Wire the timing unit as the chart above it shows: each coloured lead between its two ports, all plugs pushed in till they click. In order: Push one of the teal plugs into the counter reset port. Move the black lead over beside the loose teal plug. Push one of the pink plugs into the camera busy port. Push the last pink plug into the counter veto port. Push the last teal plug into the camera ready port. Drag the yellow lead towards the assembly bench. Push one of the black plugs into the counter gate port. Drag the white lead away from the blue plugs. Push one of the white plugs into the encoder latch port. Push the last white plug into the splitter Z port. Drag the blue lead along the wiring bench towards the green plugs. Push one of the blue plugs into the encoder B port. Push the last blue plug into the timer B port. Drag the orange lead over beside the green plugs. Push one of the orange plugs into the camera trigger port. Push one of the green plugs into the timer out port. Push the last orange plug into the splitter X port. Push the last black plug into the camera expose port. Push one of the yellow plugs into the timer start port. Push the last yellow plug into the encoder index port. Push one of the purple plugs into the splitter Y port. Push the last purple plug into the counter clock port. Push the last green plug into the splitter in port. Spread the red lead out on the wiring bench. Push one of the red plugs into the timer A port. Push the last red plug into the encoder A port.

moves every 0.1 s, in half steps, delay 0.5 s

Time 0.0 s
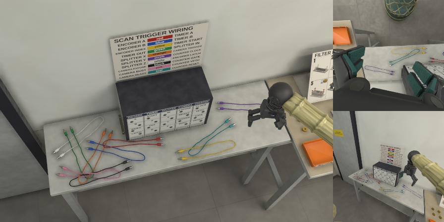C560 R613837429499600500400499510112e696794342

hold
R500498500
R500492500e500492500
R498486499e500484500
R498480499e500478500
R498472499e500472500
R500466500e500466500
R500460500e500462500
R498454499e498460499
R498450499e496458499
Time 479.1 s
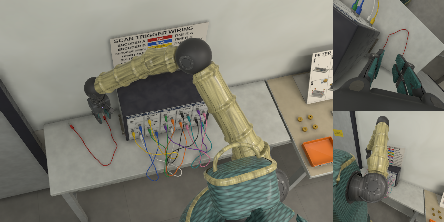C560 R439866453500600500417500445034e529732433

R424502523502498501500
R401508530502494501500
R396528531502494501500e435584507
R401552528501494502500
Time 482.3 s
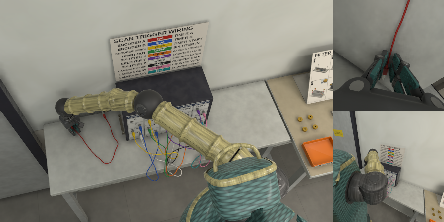C560 R394925465499600501424500435012e492806431

R503446497
R510420495
R522402490e526404512
R534392483e538388514
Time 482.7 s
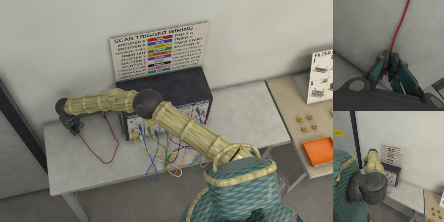C560 R394924465499600501424500435011e492804431

R549394475e543382509
R562400469499504498500e547378502
R570408463499506498500e554380495
R579418459499508498500e557384490
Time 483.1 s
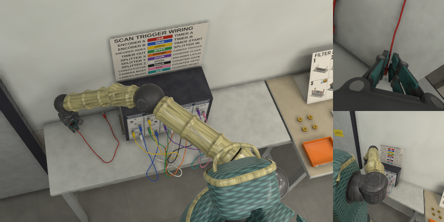C560 R395913465498600502424500435011e494793432

R586426457499510498500e560392487
R591434457499512498500
R596442454499512498500
R600450453498514499500
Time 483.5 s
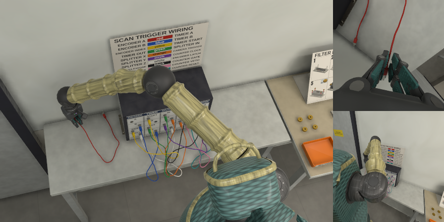C560 R407888458498600502423500436011e506760433

R604456454498514499500e566416476
R608466455499514498500e564426476
R611476459499514498500e561432473
R612484461499516498500e559438470
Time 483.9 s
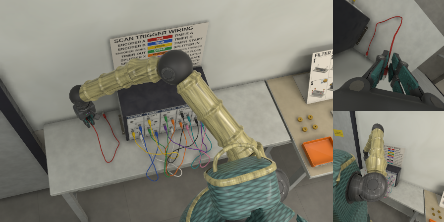C560 R427873449498600503418500442011e520736428

R615490466499516498500e557444471
R617498473499516498500e554452473
R619504480499516498500e549458475
R619516488501518498500e541468483
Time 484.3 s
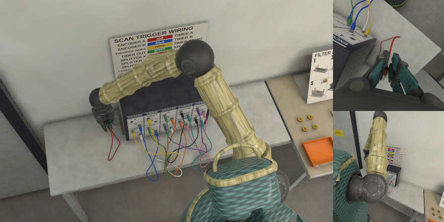C560 R450864439498600503413499451011e534718422

R613530499501518498500e530480492
R601550512499516498500
R584568526501514498500
R555584538501508498500
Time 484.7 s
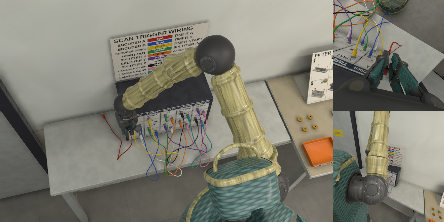C560 R475863432498600502407499462011e546707415

R525588541
R506572535
R499548525502500501500
R498522514
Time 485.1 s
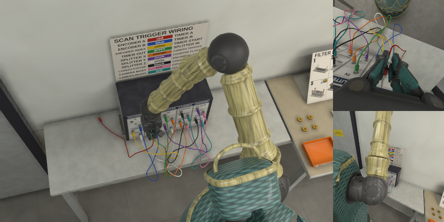C560 R499872433499600502403500475011e548707417

R498504506
hold
hold
hold
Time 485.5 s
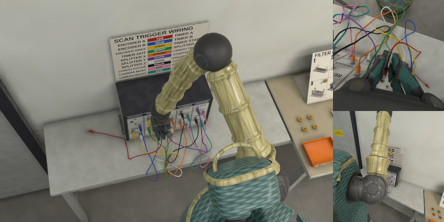C560 R504889441500600502403501477011e539718425

R495498503498504501500
R489496507498508501500
R493498508498506501500
R496500507
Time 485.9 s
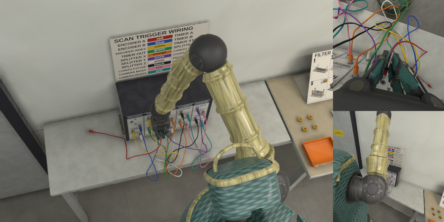C560 R504890443500600503403500477011e538719425

R497498510
R496498511
R496500511
R495500515
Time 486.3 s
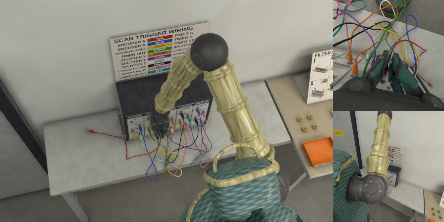C560 R503890444499600502402499480011e540719428

R494500519
R494500519
R495502517504500501500
R496502511506500502500
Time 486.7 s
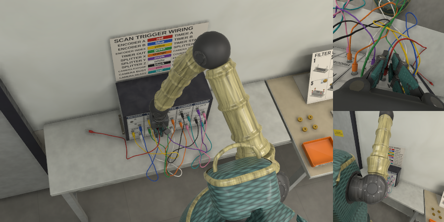C560 R502890446499600501402499481011e541720430

hold
R496500511
hold
hold
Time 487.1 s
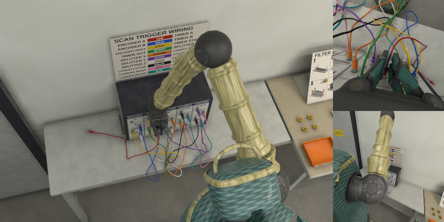C560 R502890448499600500402499481011e543721431

R498500508
R498500506502500501510
R499500504
hold
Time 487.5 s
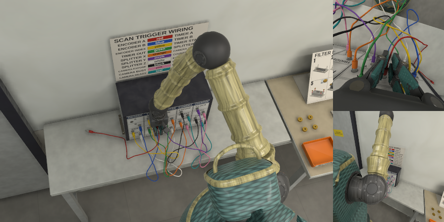C560 R502890448499600502402499480011e541720430

hold
R498498499
R499490496
R502482488e513486491
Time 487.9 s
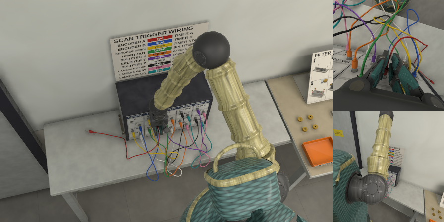C560 R502890448498600502402499480018e541720429

R504468478e520474483
R502454471e525464472
R493430460e538448459
R481412452500498500513e548442452
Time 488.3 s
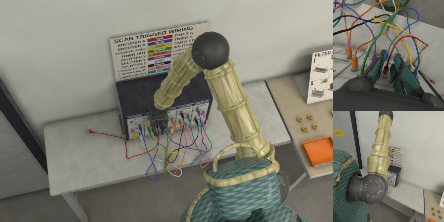C560 R502890448498600503402499480022e540720429

R453410456500478500500e550456467
R423422464499458498500e538482493
R397452481499450498500e508512521
R380484495498446499500e476538543
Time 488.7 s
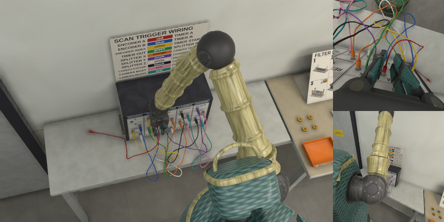C560 R502883444498600503402499480022e544714425

R374508508498448499500e454558555
R377520519498450499500
R384534530498452501500
R392546540499454502500
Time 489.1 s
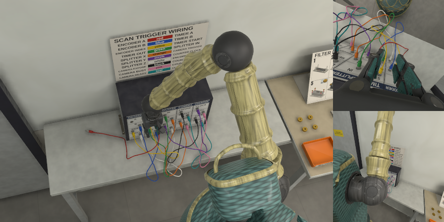C560 R492864434498600503406499465035e554705417

R401558551499456502500
R408566556499460502500e449602558
R419576559501462502500e451608552
R428584559501466502500e451608544
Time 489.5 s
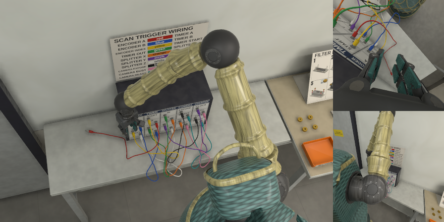C560 R463865436499600501431500428035e542721431

R436592558501472502500e452610535
R442598553501476502500e454610528
R453604544e459604519
R466602536501496502500e459596511
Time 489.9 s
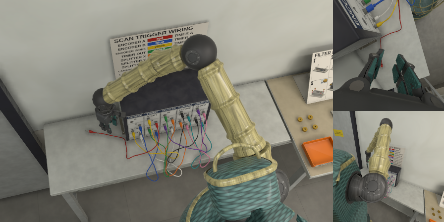C560 R441877448499600500457499410035e530743443

R482586519e471574506
R491562508
R497534503
R500512500
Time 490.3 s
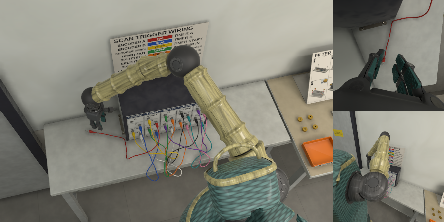C560 R427898460499600499476499403035e520767449

R502502501502500501500
hold
hold
hold
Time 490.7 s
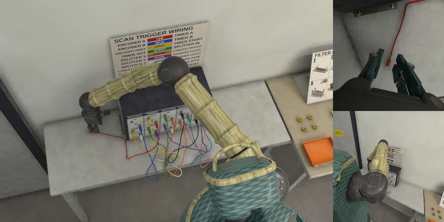C560 R424913464499600499477499403035e515779450

R497518491500502500490
R494536486500504500500
R495540488
R497532495
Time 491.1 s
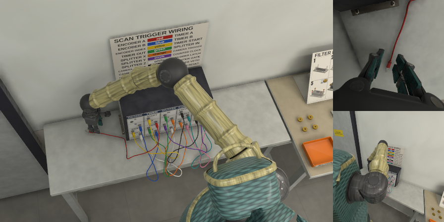C560 R424915464498600500477500403035e515779450

R502524501
R502518501
R500512500
R498506499500500500476
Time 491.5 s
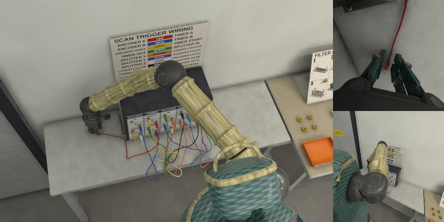C560 R423920462498600500475500403025e513782449

hold
hold
R500502500
R500500500
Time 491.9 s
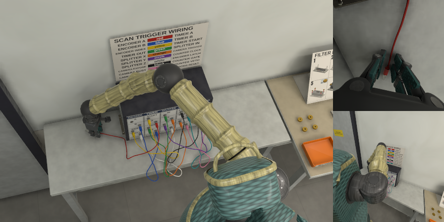C560 R423925462498600500475500403025e511786448

R500492500
R500482500
R500462500e511474504
R502444499e518460503
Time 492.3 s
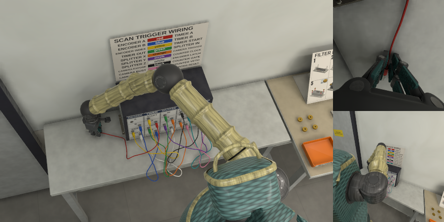C560 R423925462499600500475500403011e511787448

R507418496e523440501
R511394493e532422499
R517382486500502500500e537410495
R525382478500506500500e544406493
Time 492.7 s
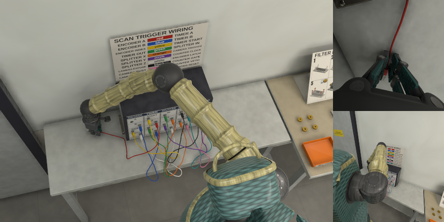C560 R423923462498600500475500403011e511785448

R538384472499516498500
R545388468499526498500
R556398461498536499500
R565406453498542499500
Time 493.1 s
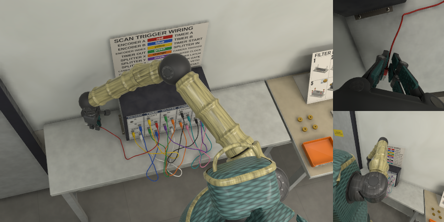C560 R425900461497600501475500403011e519766448

R577420446501550498500e551396449
R587436441501558498500e548400439
R595456435499562498500
R600474432499566498500
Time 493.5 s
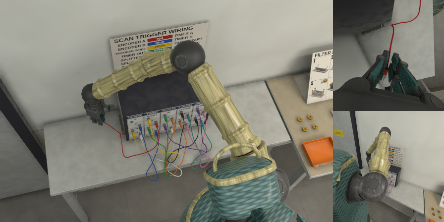C560 R435876454497600501457500410011e529743442

R603496435501570498500
R600518445501566498500
R573554479499542498500
R541582515498518499500e465532519
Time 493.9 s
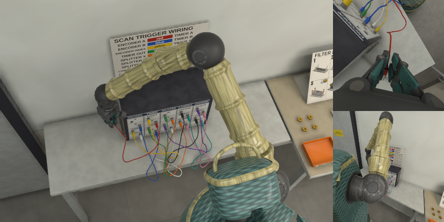C560 R451862443497600503428500431011e538725433

R516578530e465544533
R502554528e472534525
R498522512e484518512
R498502501
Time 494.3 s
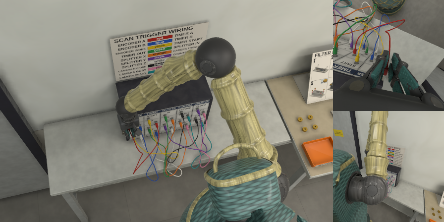C560 R473863430499600504404500472011e541708413

hold
hold
hold
R500500500
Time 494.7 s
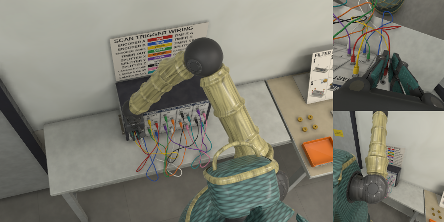C560 R476878436499600502403500477011e534717419

hold
hold
hold
hold
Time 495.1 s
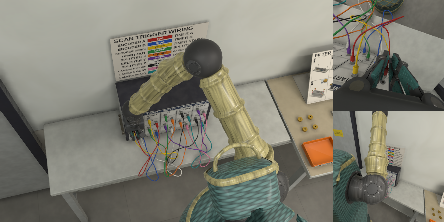C560 R476878436499600503403500476011e534717419

hold
hold
hold
R495500503498504499500
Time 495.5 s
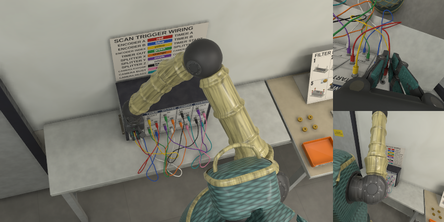C560 R476878436499600503403500476011e534717419

R492500506496508499500
R494500506
R498500508
R498498508
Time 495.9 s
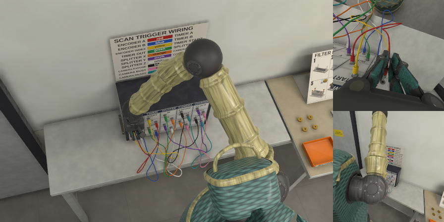C560 R476878436499600503403500476011e534717419

R497498510
R496500513
R497500518
R497500518
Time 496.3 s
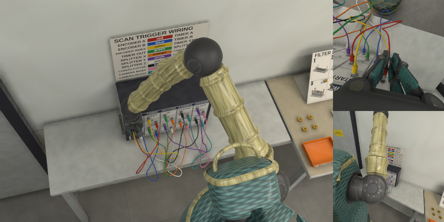C560 R474878437500600501402500480011e534718421

R497500518
R495502517
R496502513504502501500
hold
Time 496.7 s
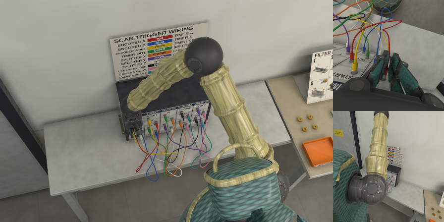C560 R474878440500600501402500480011e535719423

hold
hold
hold
hold
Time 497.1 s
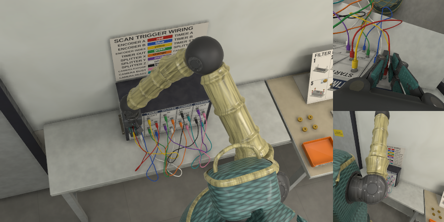C560 R474878441500600501402500480011e535719424

R500500508
R499500504504500501510
hold
R499500504
hold
R501498498
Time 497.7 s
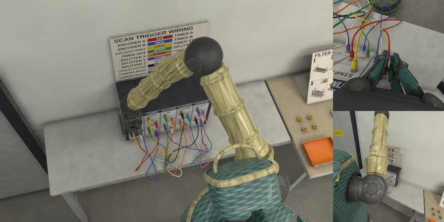C560 R473878441500600501402500480011e535719423

R502490494
R503482489
R506470481
R509456471
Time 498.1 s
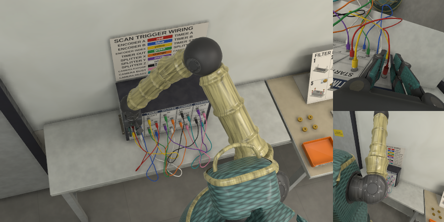C560 R473878441499600502402500480022e534719422

R512432462e548454473
R517410457498500499539e568444469
R523394465e583440467
R528386475496500499500e596444473
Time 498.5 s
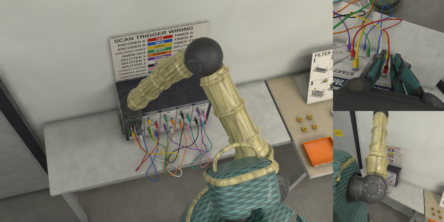C560 R474876440499600503402500480022e536715419

R529388486e600452480
R530396492497500497500e593462482
R520418496
R509444499
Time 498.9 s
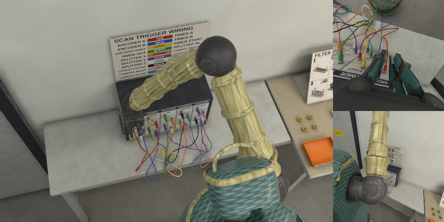C560 R477859431499600503402499480028e549703411

R502472499
R500492500
R499500502498500499500
hold
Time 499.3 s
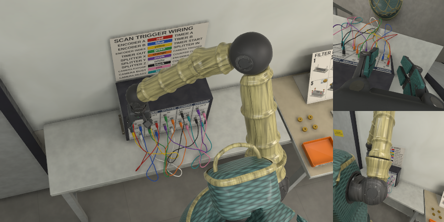C560 R484835428499600501402500480061e569694406

hold
hold
hold
hold
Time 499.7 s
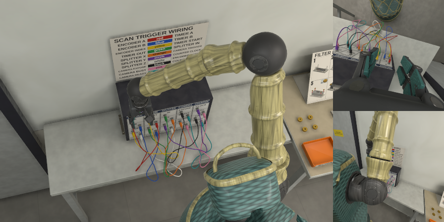C560 R484830428500600500402500480061e572693406

hold
hold
hold
hold
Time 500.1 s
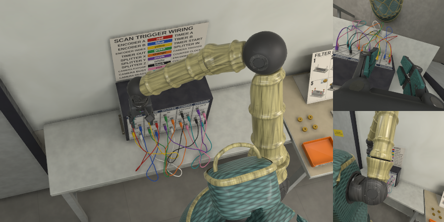C560 R484830428500600500402500480061e572694406

hold
hold
hold
hold
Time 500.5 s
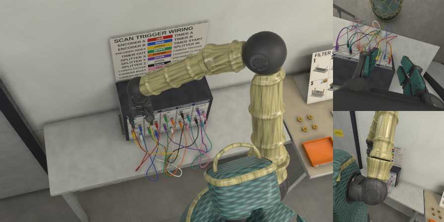C560 R484830428500600500402500480061e572694406

hold
hold
hold
hold
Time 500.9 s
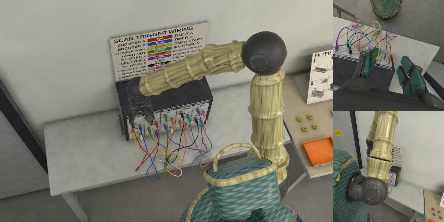C560 R484830428500600500402500480061e572694406

done
